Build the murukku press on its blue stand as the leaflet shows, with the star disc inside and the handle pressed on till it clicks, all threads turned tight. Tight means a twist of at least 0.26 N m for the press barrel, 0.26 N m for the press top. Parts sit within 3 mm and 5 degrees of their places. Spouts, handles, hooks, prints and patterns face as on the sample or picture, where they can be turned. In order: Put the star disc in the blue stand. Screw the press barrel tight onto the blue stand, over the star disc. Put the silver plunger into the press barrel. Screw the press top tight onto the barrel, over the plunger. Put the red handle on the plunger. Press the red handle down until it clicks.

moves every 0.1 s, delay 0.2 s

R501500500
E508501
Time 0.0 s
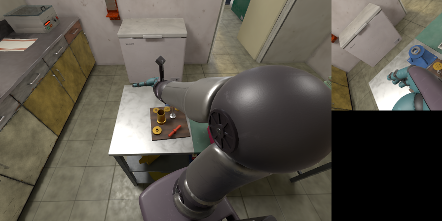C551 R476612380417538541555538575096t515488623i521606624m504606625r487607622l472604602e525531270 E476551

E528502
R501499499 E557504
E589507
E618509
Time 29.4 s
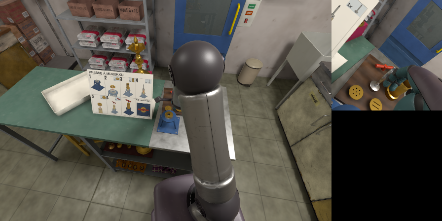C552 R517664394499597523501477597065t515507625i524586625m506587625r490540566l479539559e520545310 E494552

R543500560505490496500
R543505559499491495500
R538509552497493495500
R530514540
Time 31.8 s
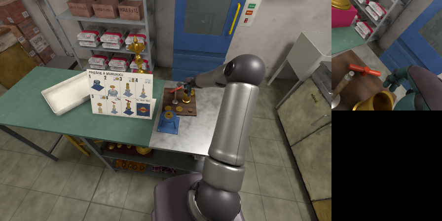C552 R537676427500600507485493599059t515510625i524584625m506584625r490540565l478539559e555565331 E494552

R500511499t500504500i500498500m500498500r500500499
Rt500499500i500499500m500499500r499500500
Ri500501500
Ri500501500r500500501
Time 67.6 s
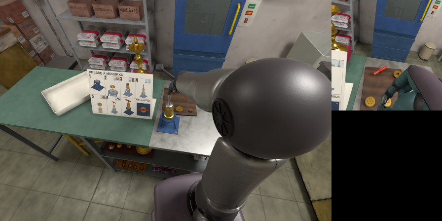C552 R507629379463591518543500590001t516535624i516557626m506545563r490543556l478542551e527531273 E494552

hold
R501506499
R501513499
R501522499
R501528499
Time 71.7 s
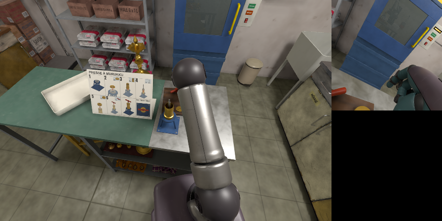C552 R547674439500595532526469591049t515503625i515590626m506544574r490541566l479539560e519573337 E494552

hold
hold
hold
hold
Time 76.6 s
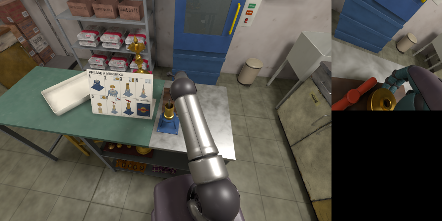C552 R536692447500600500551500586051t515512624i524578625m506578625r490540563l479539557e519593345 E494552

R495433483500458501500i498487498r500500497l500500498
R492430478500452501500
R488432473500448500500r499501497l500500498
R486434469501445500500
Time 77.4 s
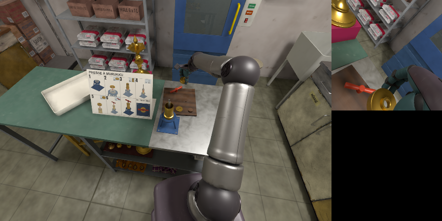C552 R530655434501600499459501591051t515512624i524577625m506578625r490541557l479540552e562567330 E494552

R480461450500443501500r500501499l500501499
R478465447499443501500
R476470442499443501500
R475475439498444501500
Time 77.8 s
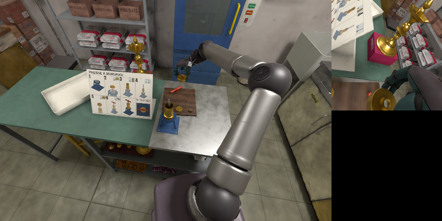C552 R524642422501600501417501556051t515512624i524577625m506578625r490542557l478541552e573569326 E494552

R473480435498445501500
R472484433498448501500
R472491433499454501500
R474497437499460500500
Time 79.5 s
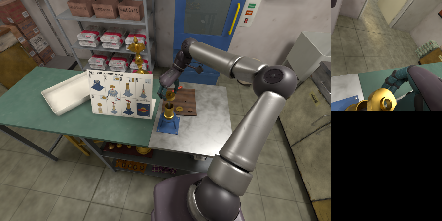C552 R505636378500600500418500443051t515512624i524577625m506578625r490542556l478541551e575570325 E494552

R501517498
R500518498502500501500
R500519499
R500520499
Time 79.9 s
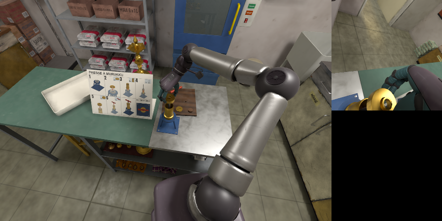C552 R505641378498600503418500443051t515512624i524577625m506578625r490542556l478541551e578572325 E494552

R500519499
R500518499
R500516499
R501515498
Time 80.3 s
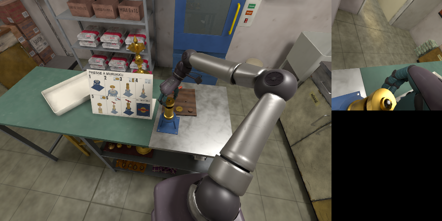C552 R505647378497600504418500443051t515512624i524577625m506578625r490542556l478541551e578574326 E494552

R500513499
R500511499
R500508499
R500506499500502500500
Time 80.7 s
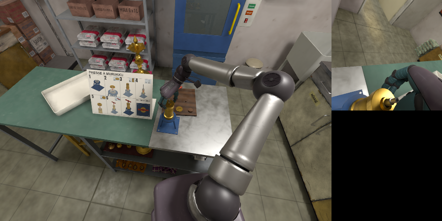C552 R505653378497600504418500443051t515512624i524577625m506578625r490542556l478541551e579576327 E494552

R500504499500514500500
R500501499500528500500
R500500499500545500500
R499500500500558500500
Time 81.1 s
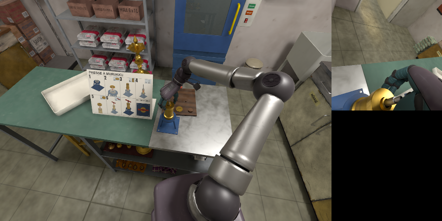C552 R505655378498600504414500450051t516512624i524577625m506578625r490542556l478541551e579576327 E494552

R499500500500567500500
R500500500501570500500
R500501500501569500500
R500501500501566500500
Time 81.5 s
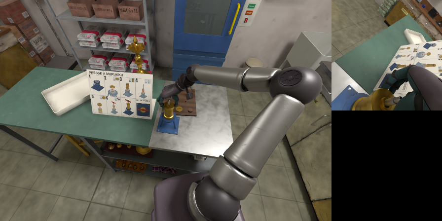C552 R505655378501600504401501510051t515512624i524577625m506577625r490542556l478541551e581565317 E494552

R501501500501557501500
R501500500501547500500
R501500500501538500500
R501500500501532500500
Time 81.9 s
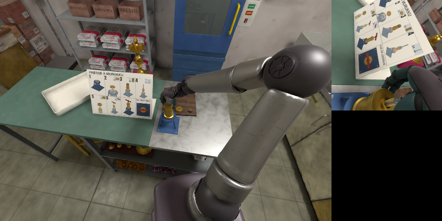C552 R505655379503600502435501576051t515512624i524577625m506578625r490542556l478541551e556542304 E494552

R501500499501528500500t504525496i498488498m500487497r500501499l500501500e436489484
R501500499501525500500
R501500499500524500500
R500500499500524499500
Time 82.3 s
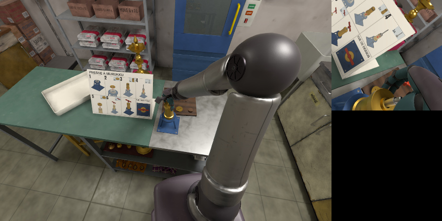C552 R506655379504600502465500594051t516512624i523577625m506577625r490543556l478542551e535537298 E494552

R500500499500525499500e437505484
R500500499500526499500
R501501499500532499500
R501500499500538499500e428520481
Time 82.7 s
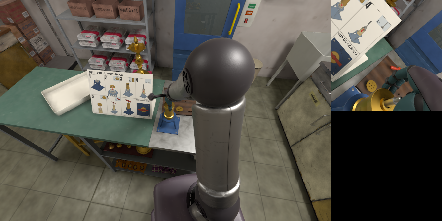C552 R506655379504600500488500599051t516512624i523577625m506577625r490543555l478542551e521537294 E494552

R501500499500546499500
R501500499500555498500t501525496e427535486
R501500499500563498500
R501500499500568498500
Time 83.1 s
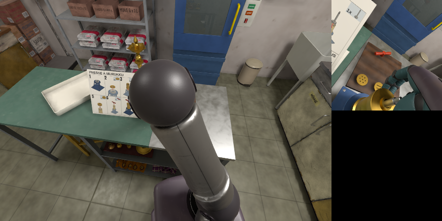C552 R506655379503600498531501595051t517511624i523577625m506577625r490543555l478542551e500542288 E494552

R501500499500571499500
R501500498499572499500
R501500498499572499500
R501500497499572500500
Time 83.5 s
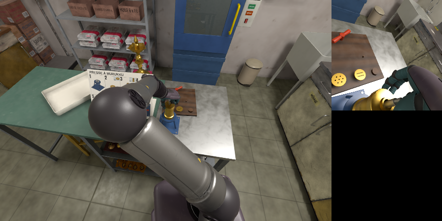C552 R507655379501600497587501548051t516511624i523577625m506577625r490543555l478542551e481555288 E494552

R500500497499562500500
R500500498498541500500
hold
hold
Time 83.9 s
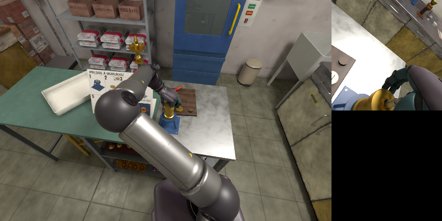C552 R507655379499600497597501476051t515511624i523577625m506577625r490543555l478542551e474569301 E494552

R500500498499502500500
hold
hold
R500500499500498500500t501521497i499491499m500490497
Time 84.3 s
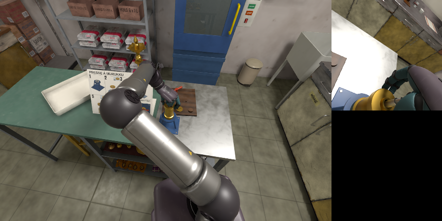C552 R507655379498600496594500465051t515511624i523577625m506577625r490543555l478542551e475572305 E494552

R500500499500495500500t500508500i500497500m500496499
R500500499500484500500t500499500i500501500m500501500
R500501500500471500500t500497500i500503500m500503500
R500500500500455500500t500495500i500504500m500504500
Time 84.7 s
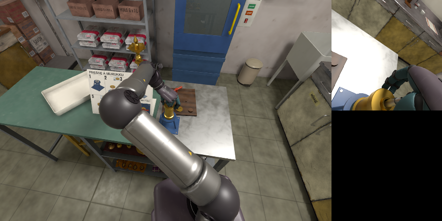C552 R507655378499600496595500470053t515510625i524578626m506578625r490543555l478542551e474571304 E494552

R500500500500443500500t500494500i500508500m500508500r500499502l500500502
R500499499500436500500t500498500r500498506l501498505
R500499499500432500500m500504500r500498504l501496505
R499499499501430500500t500502500i500501500r500499507l501498505
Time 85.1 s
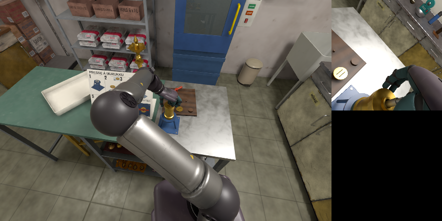C552 R507655379500600495599501516064t515505625i524584626m506584625r490542556l478542552e475565296 E494552

R499499499501430500500l500500503
R499500498501432500500r500500504l500501503
R499500498501435500500l500500502
R499499498501444500500r500500502
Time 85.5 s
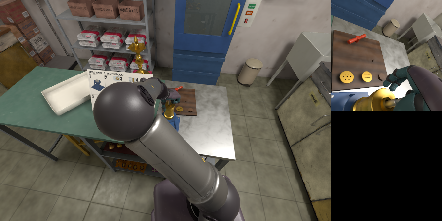C552 R506655379503600496552501585065t515507624i523586626m506587625r490541564l478540558e489548287 E494552

R500497499502454500500
R500496499502463500500
R500496499502469501500
R501497499501473501500e560493515
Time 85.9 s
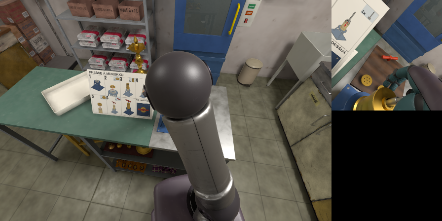C552 R506656379505600499504501600065t515507625i523586626m506587625r490541566l478539559e506540291 E494552

R501497499501475501500
R501498499501476500500
R501498499500475500500
R501498499500474500500e565508516
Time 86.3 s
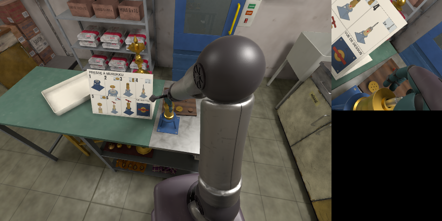C552 R505655379505600501470500595065t515507625i523586626m506587625r490541566l478539559e530537297 E494552

R501498499500471501500e569514517
R501498498500465501500
R500498498500459501500
R501497499500453501500e584542523
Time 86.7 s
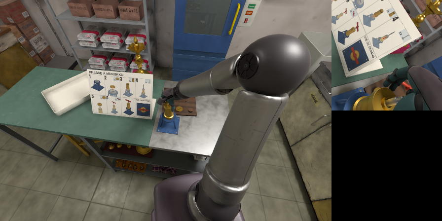C552 R505656378505600502442502581065t515507625i523586626m506587625r490541566l478539559e550540302 E494552

R501497500501447502500
R502497499501442502500e566559530
R502498499500438502500
R502499498500435501500
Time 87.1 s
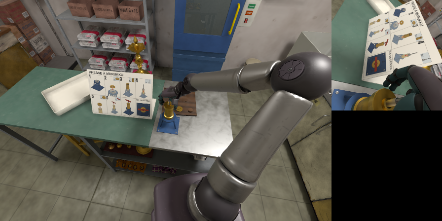C552 R505655378503600504408501538065t515507625i523586626m506587625r490541566l478539559e575555310 E494552

R502500498500436500500
R502500498500452500500
hold
R500500498
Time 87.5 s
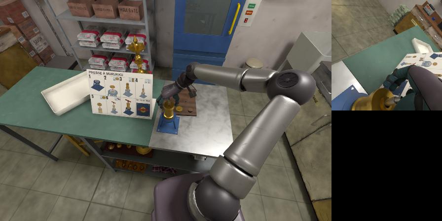C552 R505655378499600505404500471065t515507625i523586626m506587625r490541566l478539559e582572322 E494552

hold
hold
hold
Rt500505500i500496500m500495500
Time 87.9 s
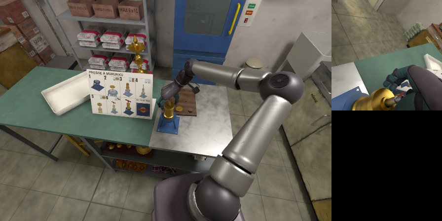C552 R505655378498600505407500462065t515507625i523586626m506587625r490541566l478539559e582574324 E494552

R500500499500501500500
Ri500496500m500495500
R500499499500502500500t499499500i500495500m500495500
R500499499500502500500m500495500
R500499499500505500500i500495500m500495500
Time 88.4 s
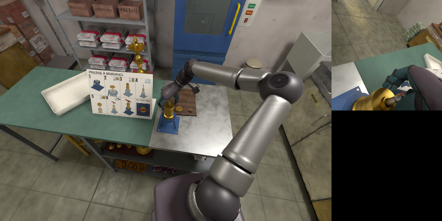C552 R505655378498600505407500463057t515510625i523583626m506582625r490541566l478539559e582574324 E494552

R500499499500516500500i500495500m500501500
R500499499500531500500i500495500
R500499499500548500500t501506500i500498500m500497500r500500499
R500500500500561500500t501513499i499495499m500493499r500500497l501500498
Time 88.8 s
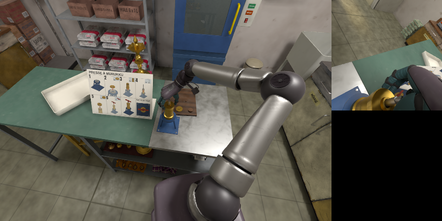C552 R505655378499600504404500472055t515509625i524578626m506579625r490541566l478539559e582571321 E494552

R500500500500568500500t501519498i499492498m500490498
R500501500501570500500t501517498i499491498r500500497l501500497
R501500500501562500500t501518498i499489499m500490498r500500497
R501499500502552500500i499490499l500500498
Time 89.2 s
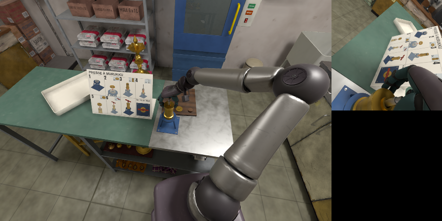C552 R505655378502600503404501527052t515511624i524577625m506578625r490541564l479539558e577558312 E494552

R502499500502543501500r500500497l500500498
R502499500501536500500t503518498l500501498
R502499500501531500500r499500497l500501498e433484483
R501499499501527500500
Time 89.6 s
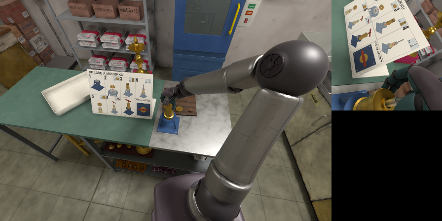C552 R505655379504600502439501579051t514511624i524577625m506578625r491541561l479539555e553541303 E494552

R501499499501525500500t501518498r500501497l500501498
R501499499500524500500
R501499499500524500500
R501499499500525500500r499501499l500501499e440505483
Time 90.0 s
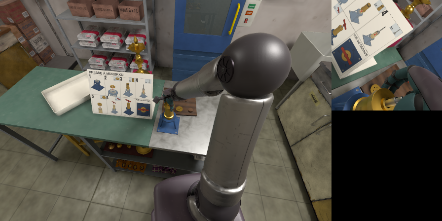C552 R505655379504600501470500596051t515511624i524577625m506578625r490541558l478541553e528537296 E494552

R501499499500529500500e438510483
R502500499500534499500e435515482
R502500499500540499500
R502499499500550499500
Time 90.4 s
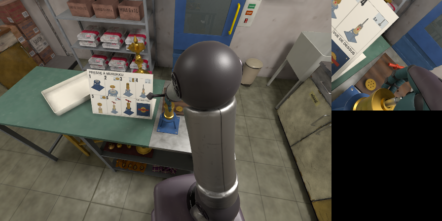C552 R506655379503600499499501600051t515511624i524577626m506578625r490542556l478542551e509539291 E494552

R502499499500559499500
R502499499500567499500
R502499499500572499500
R502499498500574499500
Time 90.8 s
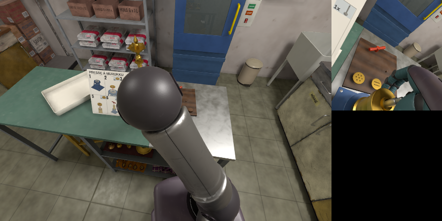C552 R506655379503600497545501589051t515511624i524577626m506578625r490542556l478542551e492546287 E494552

R502499498500574499500
R501500497500574499500
R501500497499570500500
R501499498499551500500
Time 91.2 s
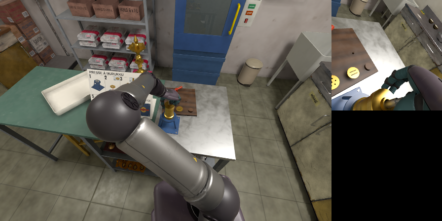C552 R507655379501600496598500519051t515511624i524577626m506577625r490542556l478542551e474565295 E494552

hold
R500499498
hold
hold
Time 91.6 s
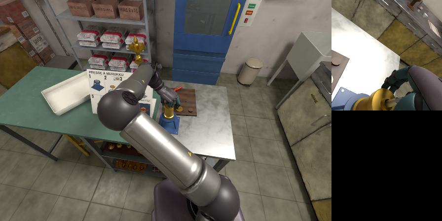C552 R507655378499600496594500467051t515511624i524577626m506578625r490542556l478542551e474572304 E494552

hold
Rt500509499i499495499m500495499
R501499499500495500500t499500500i500499500m500499500
R501499499500484500500t500498500i500502500m500502500
R501499500500471500500t500496500i500504500m500504500
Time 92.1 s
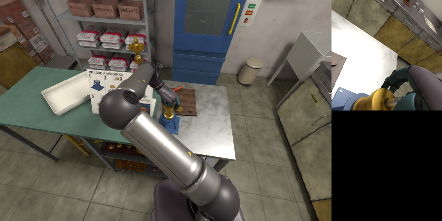C552 R507655378499600496594500465052t515511624i524578626m506578626r490542556l478542551e474572304 E494552

R500500500500455501500t500494500i500509500m500509500r500499502l500499501
R500499500500443500500i499508500r501497503l501497503
R500499500500435500500t500499500i499505500m500504500r500499506l500499503
R500499499500431500500t500502500l501499505
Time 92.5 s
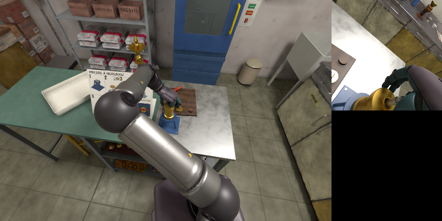C552 R507655379500600496600500490060t515507624i524582626m506582626r490542557l478542551e474568299 E494552

R500500499500430500500i500499500r500500503l501499504
R499500499501430500500r500500502l501499504
R499500498501432500500r500500502
R499500498501435500500r500500502l500500502
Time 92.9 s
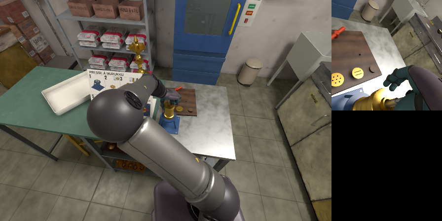C552 R507655379502600495581501559065t515506624i524587626m506587626r490540562l479540557e480555288 E494552

R499499498501444500500r500500502
R499498498502454500500r500500502
R499497499502462501500
R500497499502468501500
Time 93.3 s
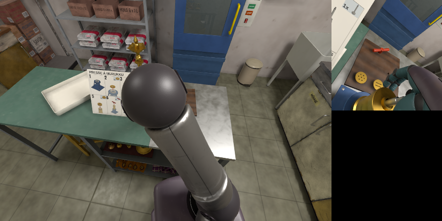C552 R506656379505600498516502599064t515507624i524586626m506587626r490540565l479539559e505540291 E494552

R501496499501472501500e561492515
R501496499501475500500e559496514
R501497499501476500500e559500514
R501498499501475500500
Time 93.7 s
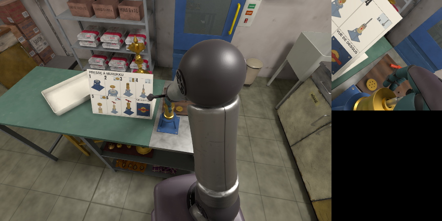C552 R505656379505600500483501599064t515507624i524586626m506587626r490540566l479539560e520537295 E494552

R501498499500474501500e565508516
R501498499500471501500
R500498499500466501500
R500498499500460501500e582531521
